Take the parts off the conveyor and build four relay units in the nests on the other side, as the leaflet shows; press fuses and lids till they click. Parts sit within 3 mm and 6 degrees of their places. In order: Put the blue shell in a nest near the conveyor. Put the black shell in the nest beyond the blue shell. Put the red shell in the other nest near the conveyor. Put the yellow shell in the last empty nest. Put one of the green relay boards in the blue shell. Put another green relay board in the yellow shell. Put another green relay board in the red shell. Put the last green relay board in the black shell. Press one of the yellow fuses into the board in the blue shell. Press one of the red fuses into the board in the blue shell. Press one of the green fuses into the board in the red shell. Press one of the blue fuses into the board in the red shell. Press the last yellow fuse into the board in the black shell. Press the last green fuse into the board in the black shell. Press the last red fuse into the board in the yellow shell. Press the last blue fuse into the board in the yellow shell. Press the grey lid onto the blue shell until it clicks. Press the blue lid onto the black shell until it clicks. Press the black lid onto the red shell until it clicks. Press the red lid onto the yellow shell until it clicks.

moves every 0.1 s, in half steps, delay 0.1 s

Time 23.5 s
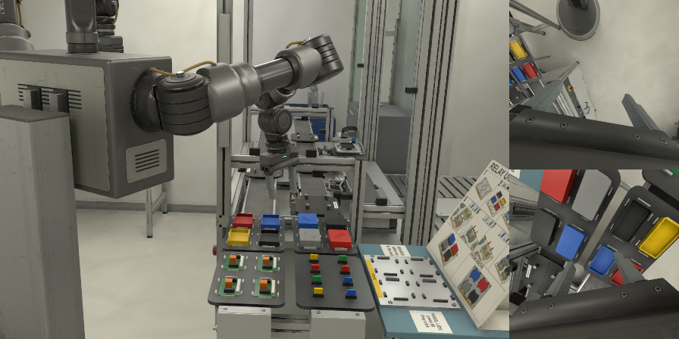C515 R520622622512599502418511445072e535524573 L390545648500600500415500553110e327467633

R473544530502578517500
R481536520501560511500 L498500499
R489536514501534506500
R491538511500510503497
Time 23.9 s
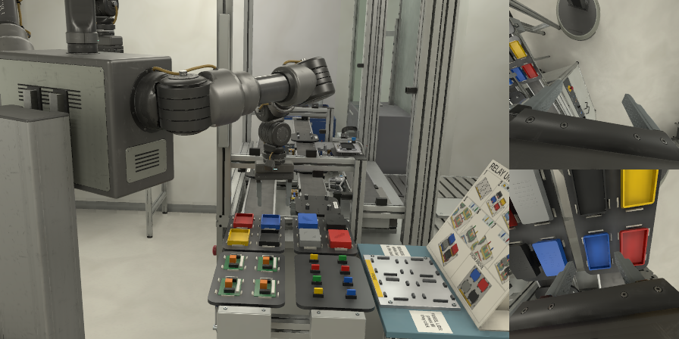C515 R515632629501600500400501501072e533536577 L390545648500600500415500553110e327467633

R495530506
R499520502
R500510500
hold
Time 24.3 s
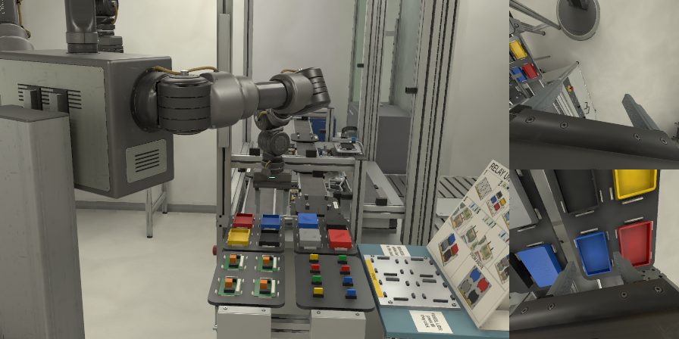C515 R513639630500600500400500505069e531541579 L390545648500600500415500553110e327467633

hold
hold
hold
R500504500
R500512500
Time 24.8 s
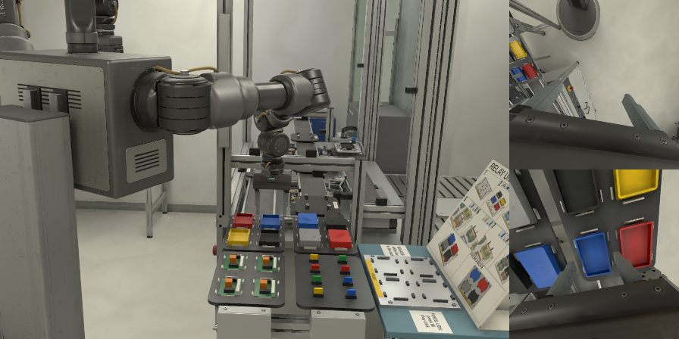C515 R513639630500600500400500505069e531541579 L390545648500600500415500553110e327467633

R500524500
R500530500
R498526499
R500516497
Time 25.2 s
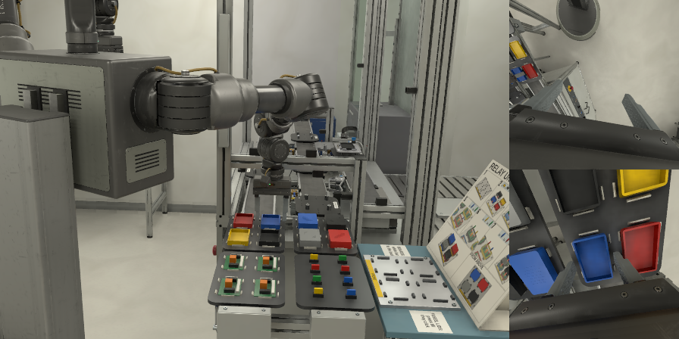C515 R513645630500600500400500505069e530545580 L390545648500600500415500553110e327467633

R498508499
hold
hold
R500500500501500498460
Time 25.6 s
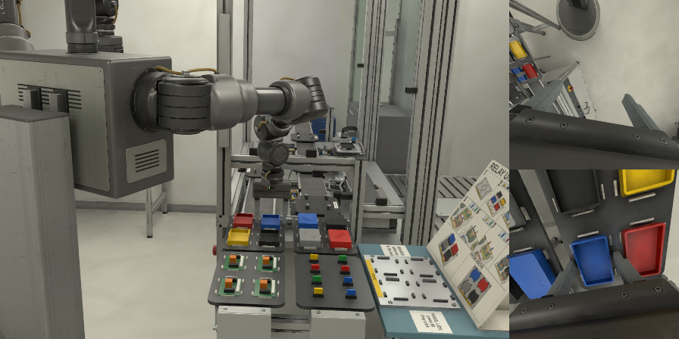C515 R513646630500600500400500505069e530546580 L390545648500600500415500553110e327467633

R500500500501500498460
R500500500500500500460
R500498500500500500460
R500496500500500500490
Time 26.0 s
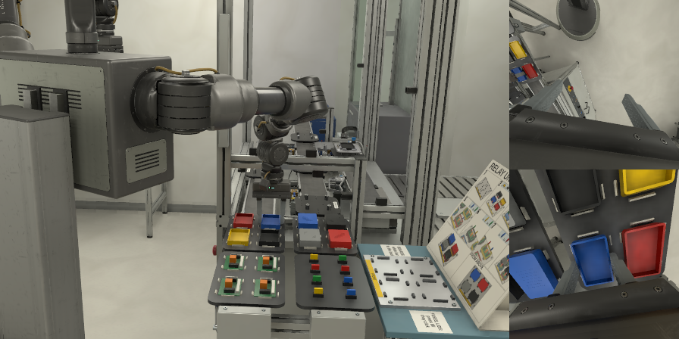C515 R513646630500600500400500505055e530546580 L390545648500600500415500553110e327467633

R500486500500500500490
R501472498500500500490
R510450491
R525438476e527448473
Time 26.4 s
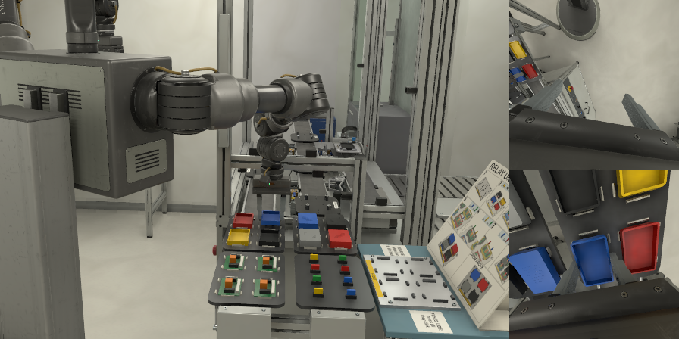C515 R513642630500600500400500505055e531544579 L390545648500600500415500553110e327467633

R551454454 L501498498
R573478434
R587496424
R588500422
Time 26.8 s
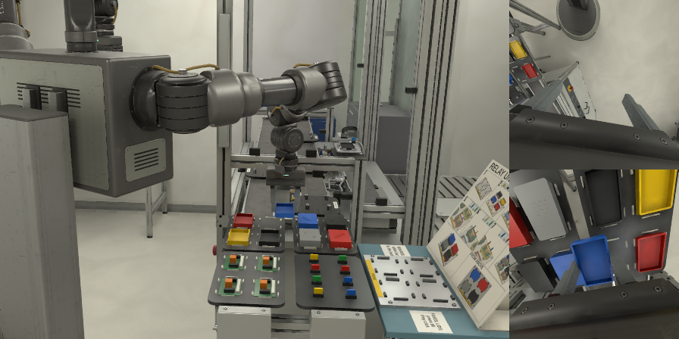C515 R525634620500600501400500505055e540537570 L389545648500600500415500553110e327467634

R587500424e548490420
R585498425e542490421 L497500500
R584498424e538492420
R584498424e533490423
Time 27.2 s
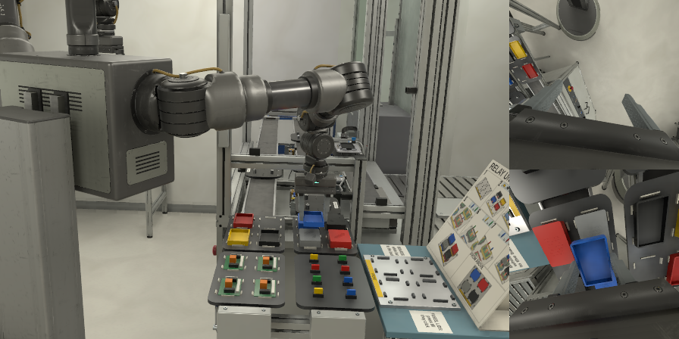C515 R544634603500600500400500505055e551535552 L390545648500600500415500553110e327468633

R585500422
R587500424
R588502422 L503502500
R587500424
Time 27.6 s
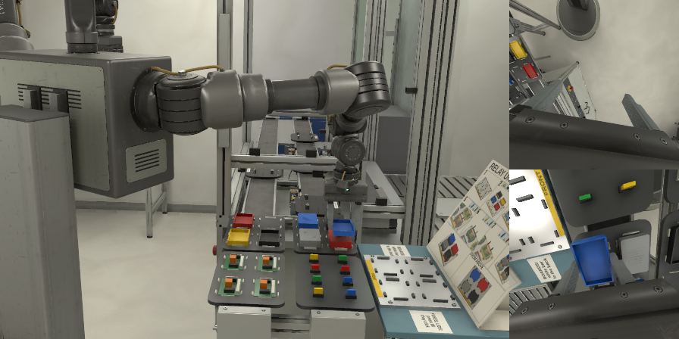C515 R565634585500600500400500505055e558534532 L390545648500600500415500553110e327467633

R584498424
R580500429
R568512440
R552526453 L498500499
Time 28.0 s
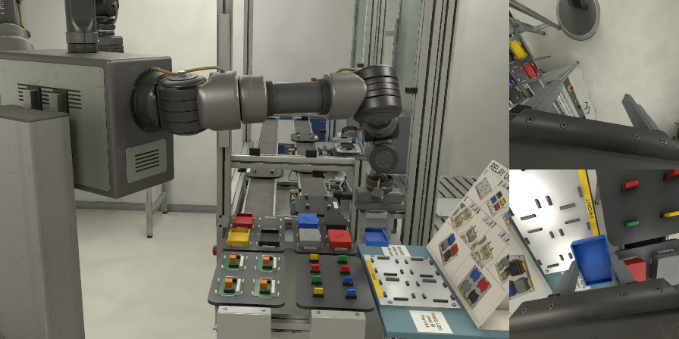C515 R580634572500600501400500505055e560535522 L390545648500600500415500553110e327467633

R534538471
R514544486
R503534497
R500520500 L499500502
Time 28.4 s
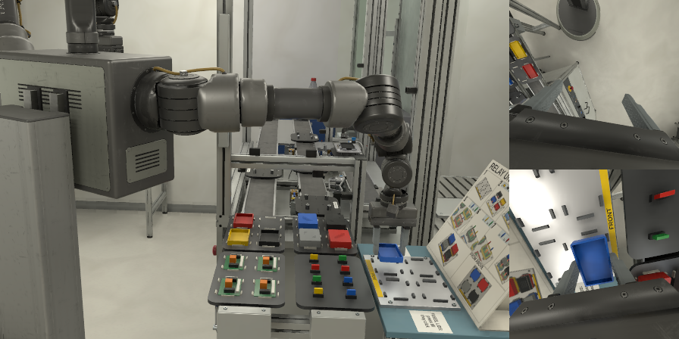C515 R586642566500600500400500505055e560540520 L390545648500600500415500553110e327467633

R499508502
hold
hold
R499510502
R496520502
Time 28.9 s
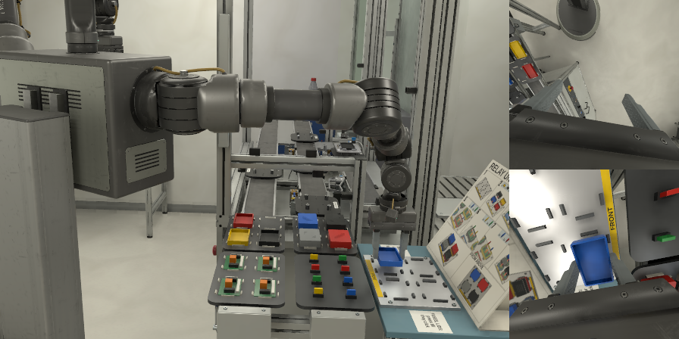C515 R586644566500600500400500505055e560541521 L390545648500600500415500553110e327467633

R496522502
R499518502
R500516500
R498516499
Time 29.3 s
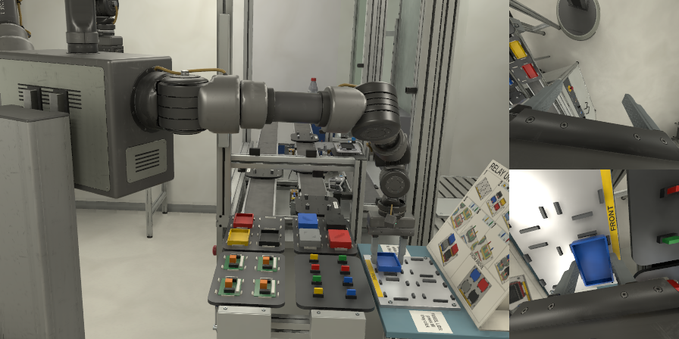C515 R586649567500600500400500505055e560545522 L390545648500600500415500553110e327467633

R500510500
hold
L502500501
hold
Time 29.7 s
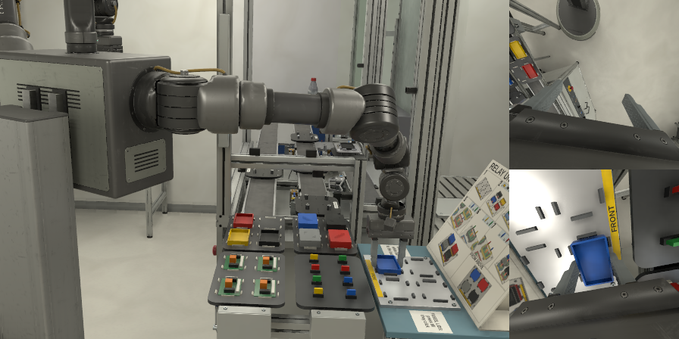C515 R586650566500600500400500505055e560545523 L389545648500600500415500553110e327467633

R500506500500500500511
hold
hold
hold
R502500501
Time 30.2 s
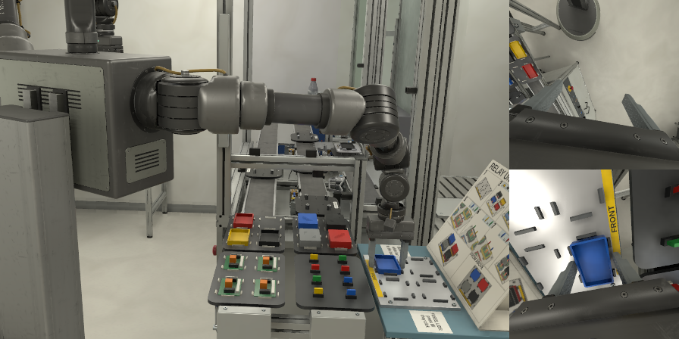C515 R586650566500600500400500505066e560545523 L390545648500600500415500553110e327467633

R502490501
R500474500
R498448499
R490430502
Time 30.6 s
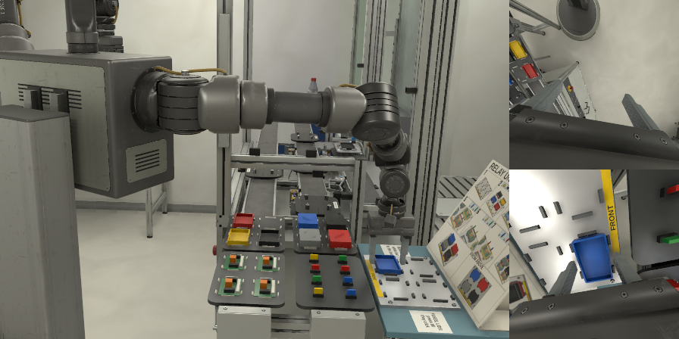C515 R586645567500600500400500505066e560542521 L390545648500600500415500553110e327467633

R460434516
R428454531
R407476540e500480510
R400492545e498490524
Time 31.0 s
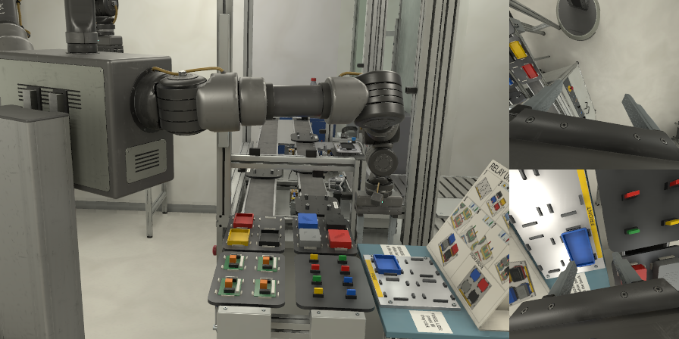C515 R575634571501600501400501505066e560537518 L390545648500600500415500553110e327467633

R398500545e496496536
R398502545499500502503
R399500543
R399500543
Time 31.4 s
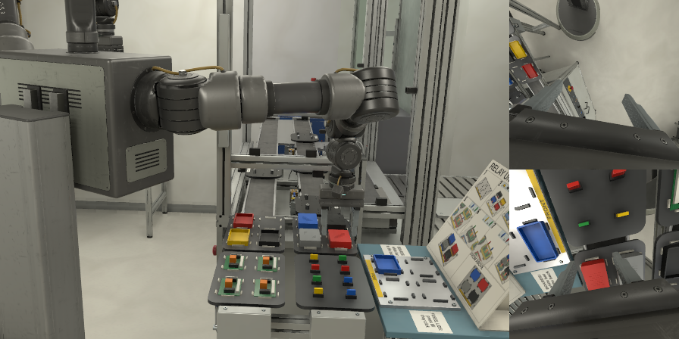C515 R554634580501600500400501505067e559536526 L390545648500600500415500553110e327467633

R396500547e486504564
R398500545e481502570 L500500500
R400500545e477498575
R405500543
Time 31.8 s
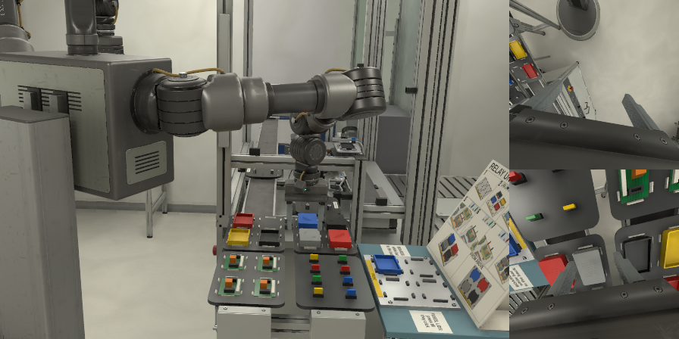C515 R532634590501600500400501505069e556537540 L390545648500600500415500553110e327468633

R414502538
R425504531
R445514522
R464524515
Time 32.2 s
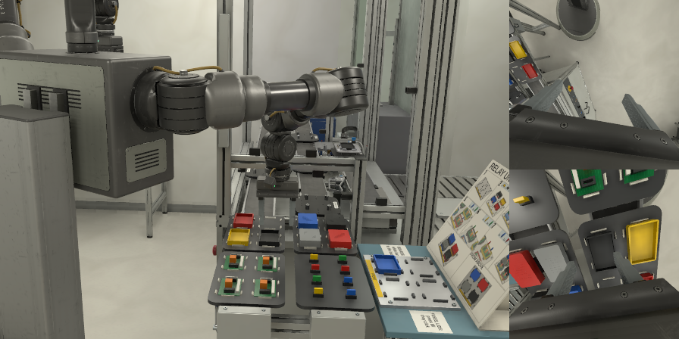C515 R514635597501600500400501505069e550538555 L390545648500600500415500553110e327467633

R484524507
R496516502
R503508500
L498500499
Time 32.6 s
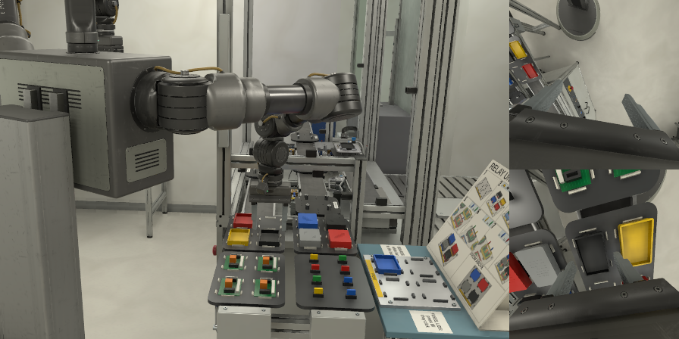C515 R511639599500600500400500505069e547542559 L390545648500600500415500553110e327467633

hold
R498500499
hold
hold
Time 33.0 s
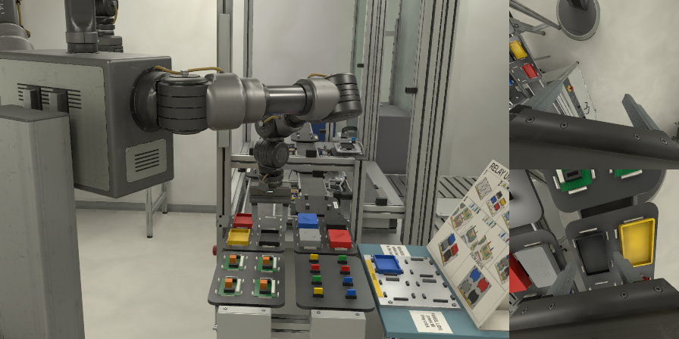C515 R511639599500600500400500505069e547542559 L389545648500600500415500553110e327467633

R500506500
R500514500
R501524498
R501528498
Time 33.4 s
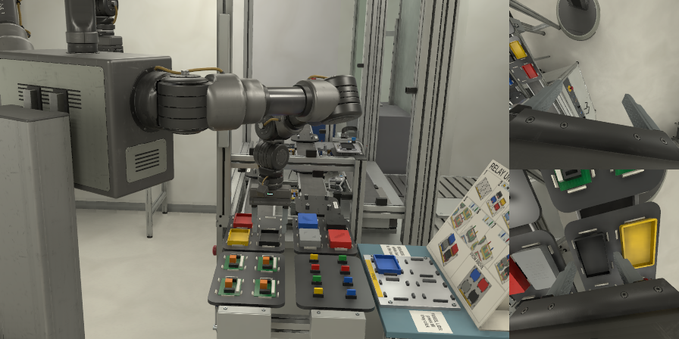C515 R511642599500600500400500505069e547543559 L390545648500600500415500553110e327467633

R500524500e497512503
R500518500e497508503
R500508500e500502500
hold
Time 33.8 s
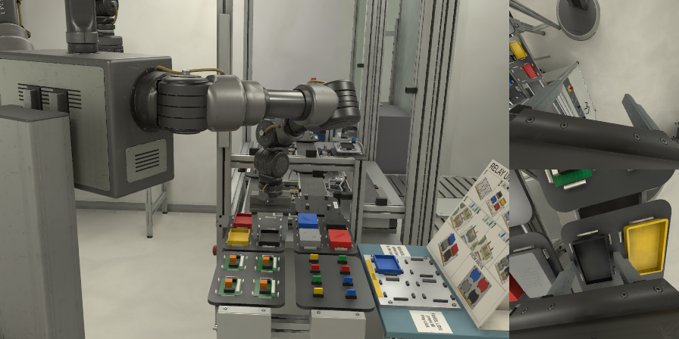C515 R512646599500600500400500505069e546546560 L390545648500600500415500553110e327467633

hold
R500500500500500500460
R499500502500500500460
R499500502500500500460
hold
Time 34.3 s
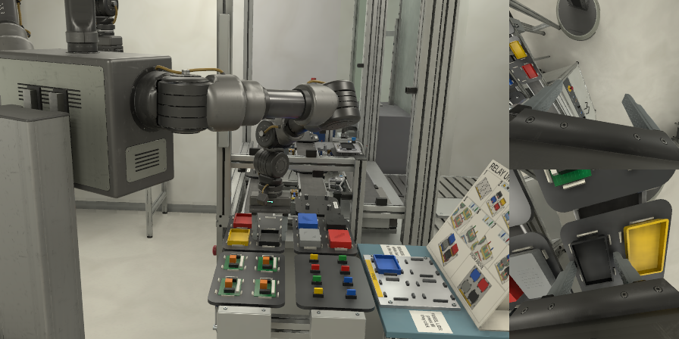C515 R511646599500600500400500505061e546546560 L390545648500600500415500553110e327467633

R500500500500500500460
R501500498500500500490
R501498498500500500490
R500488500500500500490
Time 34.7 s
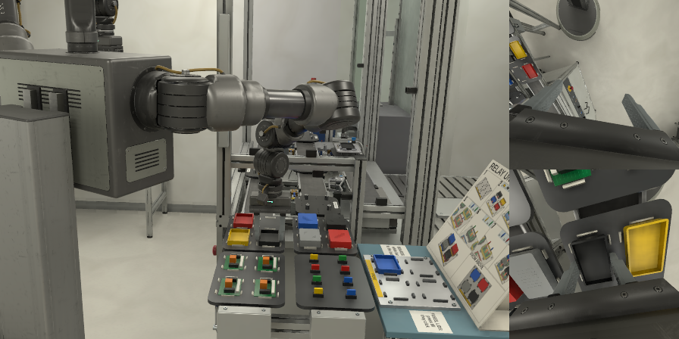C515 R511646599500600500400500505055e546546560 L389545648500600500415500553110e327467633

R500474500
R508452496
R523438491
R555452481
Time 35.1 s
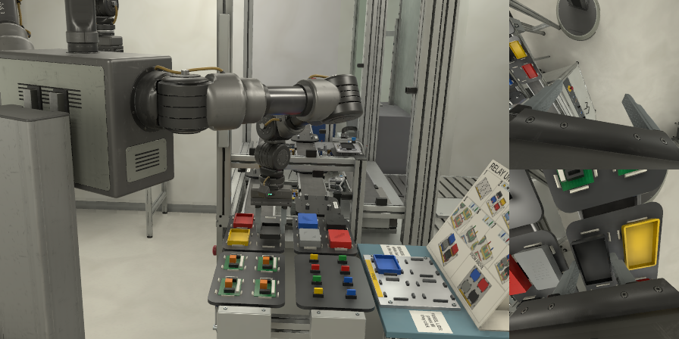C515 R513639598500600500400500505055e547543559 L390545648500600500415500553110e327467633

R586476468e533478432
R604492462e535482423
R606498463e529488428
R604502462e525496430 L503500500
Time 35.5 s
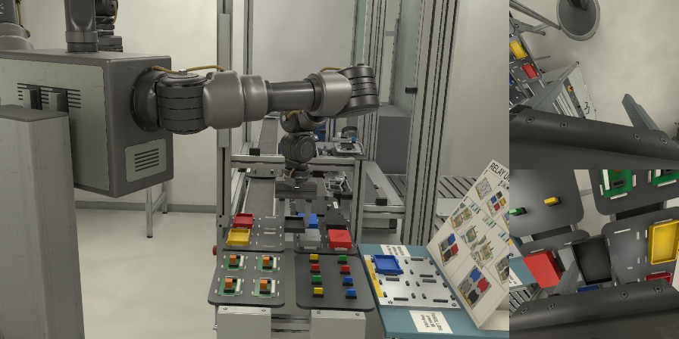C515 R531634592500600500400500505055e554537546 L390545648500600500415500553110e327467633

R603500463e520498436
R602498465e516496443
R601498467e510496456 L497498500
R602500465e508500462
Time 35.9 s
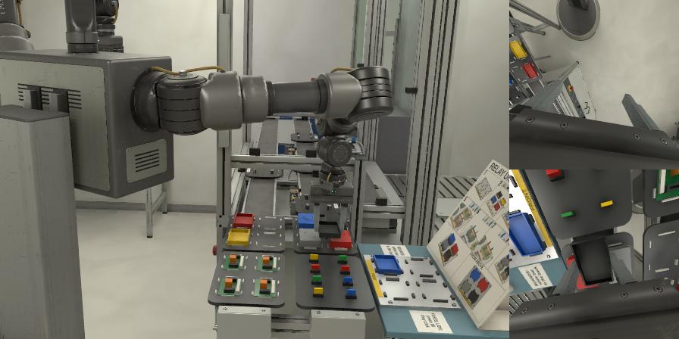C515 R553634584500600500400500505055e558536532 L390545648500600500415500553110e327467633

R603500463e507498467
R604500462e504500477
R603500463e503498487
R602500465
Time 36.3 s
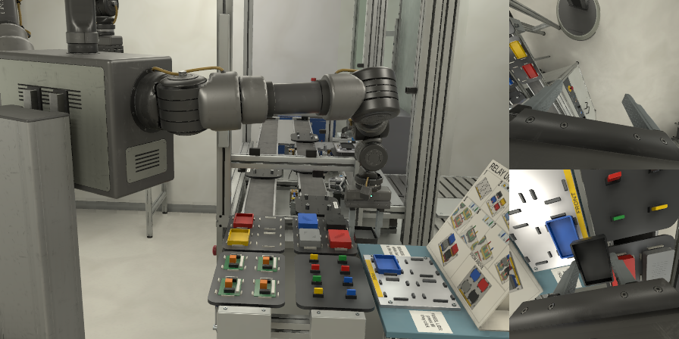C515 R575634577500600500400500505055e559536525 L390545648500600500415500553110e327467633

R603500463
R600500464e498522514
R594502469
R577516476
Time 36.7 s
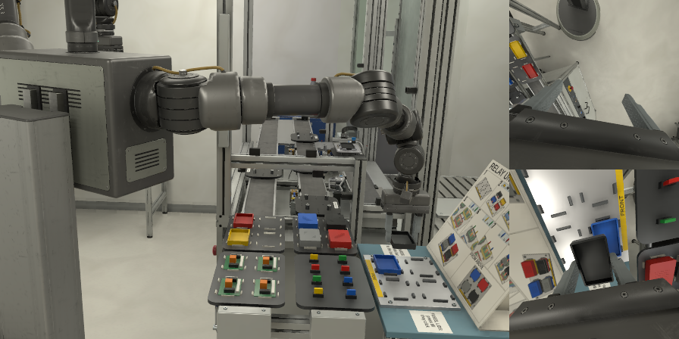C515 R597634569500600500400500505055e559538527 L390545648500600500415500553110e327467633

R559528482
R533540488e488552539
R514542496
R503532500
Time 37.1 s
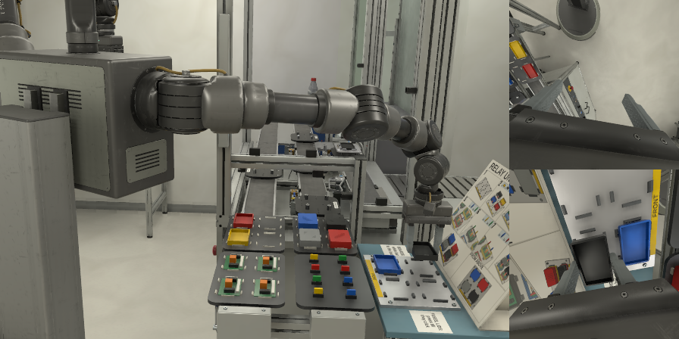C515 R608641566500600500400500505055e557547536 L390545648500600500415500553110e327467633

R500520500
hold
hold
R500500500
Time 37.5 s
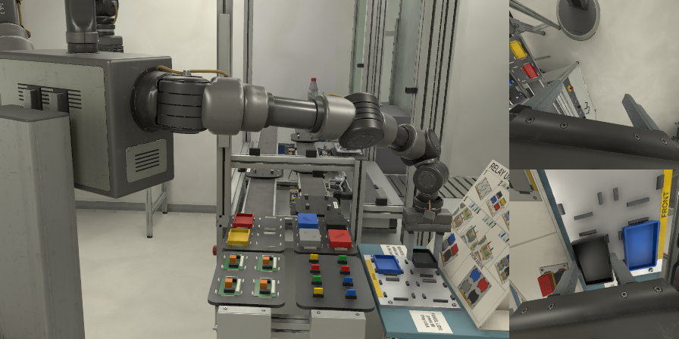C515 R608644565500600500400500505055e556552538 L390545648500600500415500553110e327467633

hold
R499502502
R499508502
R500516500
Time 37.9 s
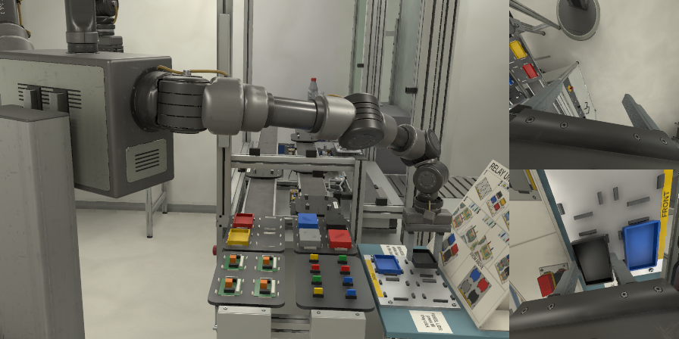C515 R608645566500600500400500505055e556552538 L390545648500600500415500553110e327467633

R500520500
R500518500
R500516500
R500514500
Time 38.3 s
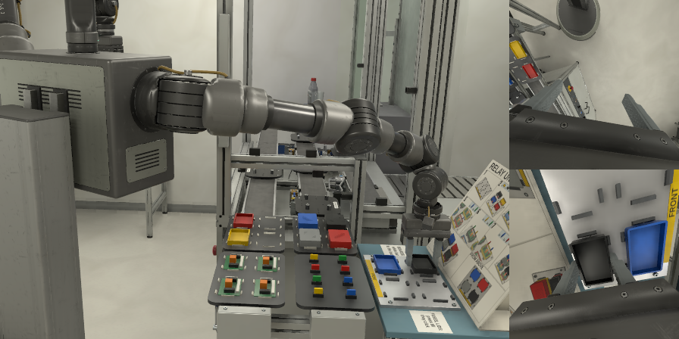C515 R608649566500600500400500505055e555555540 L390545648500600500415500553110e327467633

R498510499 L500500500
hold
R500506500 L500500500
hold
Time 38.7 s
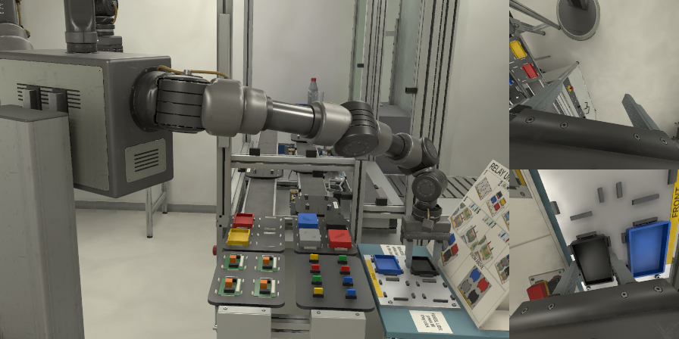C515 R608650566500600500400500505055e554557541 L389545648500600500415500553110e327467633

hold
R500506500502500501511
hold
hold
R502502501500500500500
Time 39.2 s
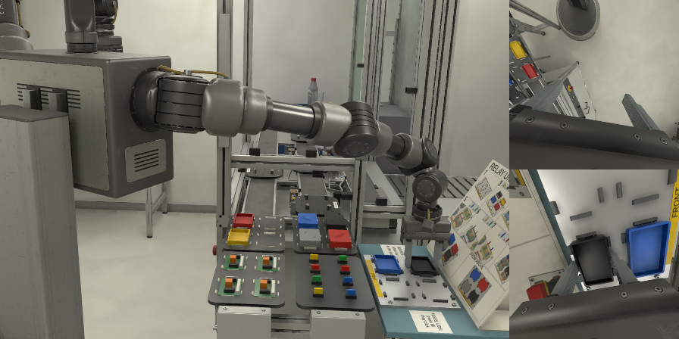C515 R608650566500600500400500505066e554557541 L389545648500600500415500553110e327467633

R502498501
R502488501
R500472500
R498446499 L500500500
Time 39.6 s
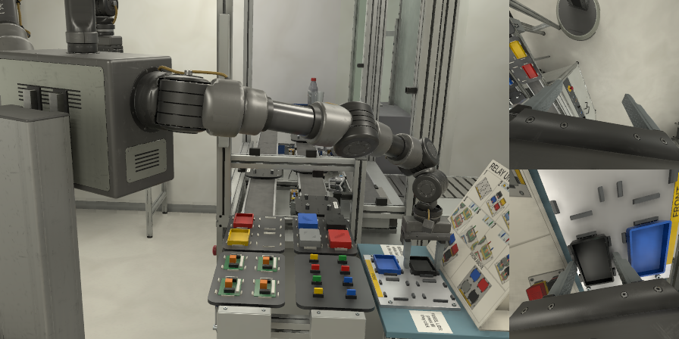C515 R608650566500600500400500505066e554556541 L390545648500600500415500553110e327467633

R489428501
R459434521
R428454539
R408476554e506464468
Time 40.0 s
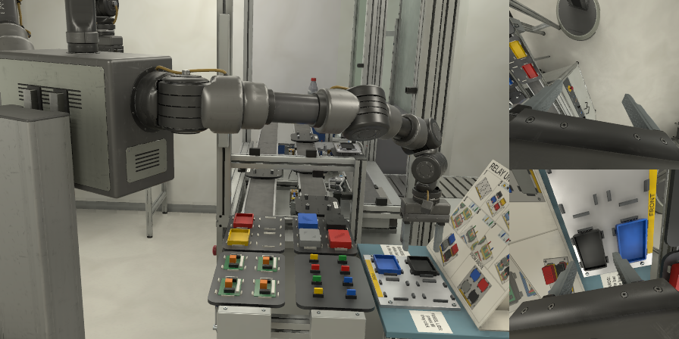C515 R605637567500600500400500505066e558545533 L390545648500600500415500553110e327467633

R402492559
R399500559
R400500558
R402500556
